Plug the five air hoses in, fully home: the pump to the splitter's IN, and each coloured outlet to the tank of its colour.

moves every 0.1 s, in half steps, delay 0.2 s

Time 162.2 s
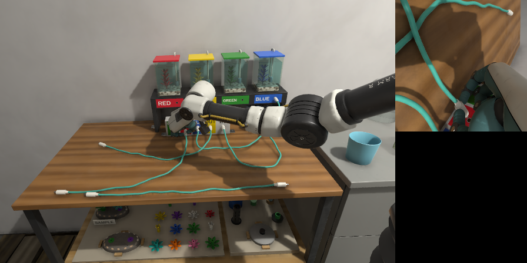C530 R483614446518577561404526495002t518534607i519557608m507546562r490544555l478542550e557566369

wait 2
R501496502
R502496506
R502494511
R502494511
R502494511
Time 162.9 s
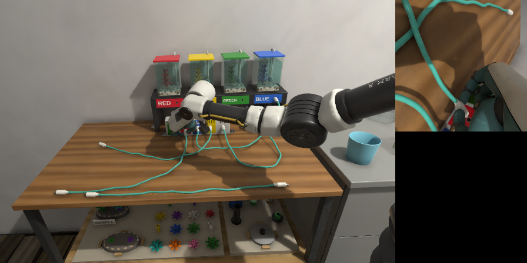C530 R483614447518577561404526495002t518534607i519557608m507546562r490544555l478542550e557565369

R501494509
hold
Rt501511495i501490495
Rt501513493i501489493m500499501l500500501
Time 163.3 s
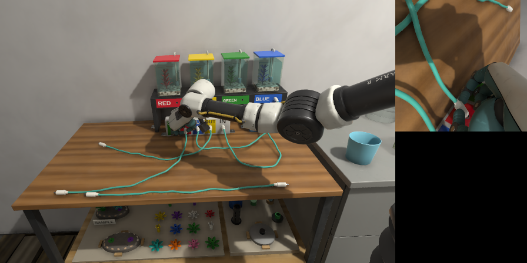C530 R482614450518578560404526495002t519534607i519557608m507546562r490544555l478542550e555563370

Rt502515492i502487492
Rt502516491i503486491
Rt502518489i504484490
Rt502520488i504483489
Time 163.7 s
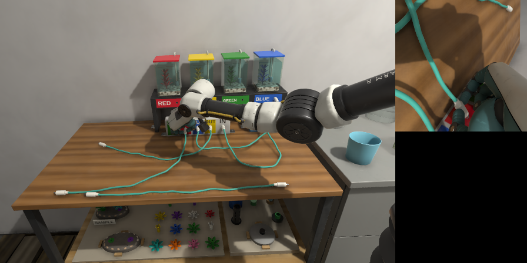C530 R482614450518578561404526495002t519534607i518557608m507545563r490544555l478542551e555563370

hold
hold
Rt502525483i505478484
Rt502526482i505477483
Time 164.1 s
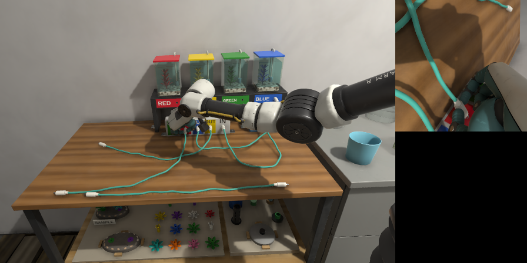C530 R482614450518578561404526495002t519534607i518557608m507545563r490544555l478542551e555563370

R504494502t503527481i506477482
R503494505
R502494506
R503492505
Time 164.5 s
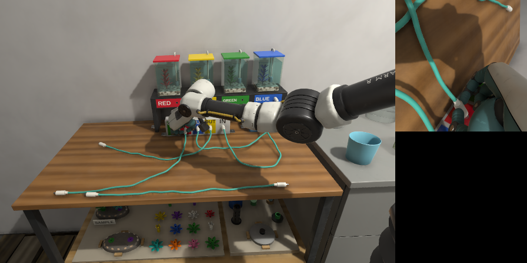C530 R482614450518578561404526495002t520534607i519557608m507545563r490544555l478542551e555563370

R505490504
R507488503500498500500
R506488505500494500500
R506488508503490501500t499526480
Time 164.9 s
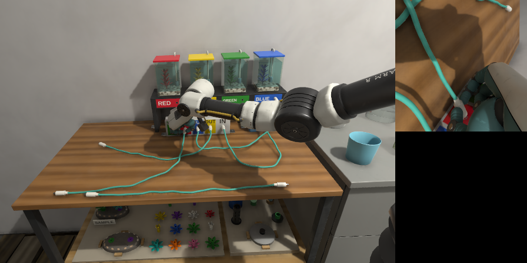C530 R482614450518578560404526495001t522535608i519557607m507545563r490544555l478542551e554562370

R507488510503488501500
R506488513501488502500
R506488515501486502500
R507486517501486502500
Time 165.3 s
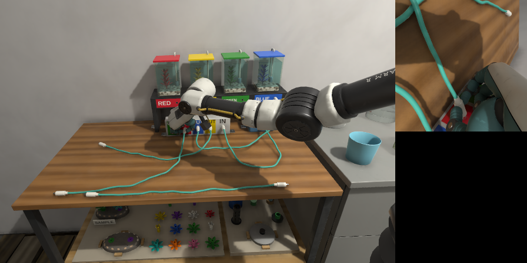C530 R482613450513578561404526488000t523536607i518557608m507545563r490544555l478542551e555562371

R507486517503486501500
R507484517503488501500
hold
hold
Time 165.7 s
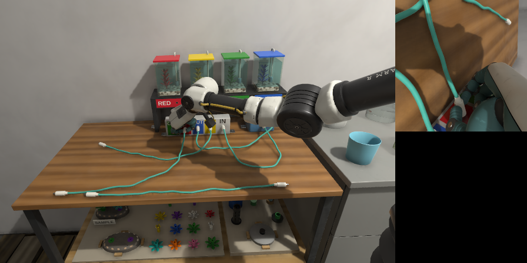C530 R482613451508578562405525480000t524536607i518557607m507545563r490544555l478542551e556561373

R507486514
hold
hold
hold
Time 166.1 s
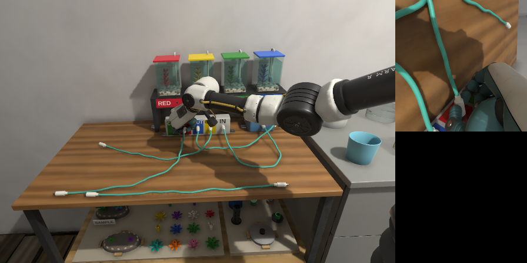C530 R481613452506578562406525477000t525537606i518557607m507545563r490544555l478542551e556560373

R509486516
R509484516
R510484518
R510482518
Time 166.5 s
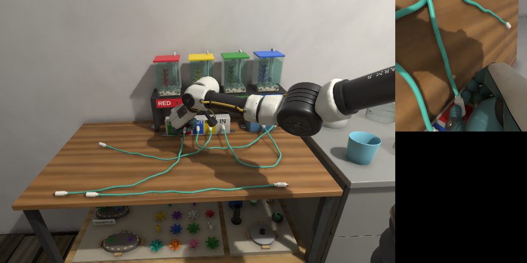C530 R481613452506579562406525477000t525537606i518557607m507545563r490544555l478542551e556560373

Rt497523482
hold
hold
hold
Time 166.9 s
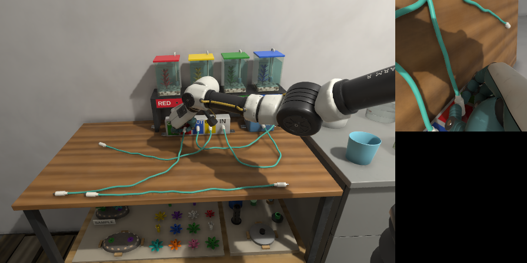C530 R481613452506579562406525477000t526537606i518557608m507545563r490544555l478542551e556560374

hold
hold
hold
R513486515
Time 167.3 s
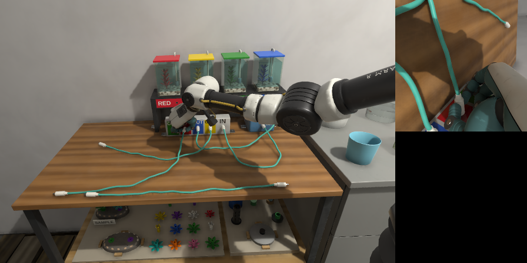C530 R481613452506579562406525477000t527538606i518557607m507545563r490544555l478542551e556560374

R515484514
hold
R515484514502500499500
hold
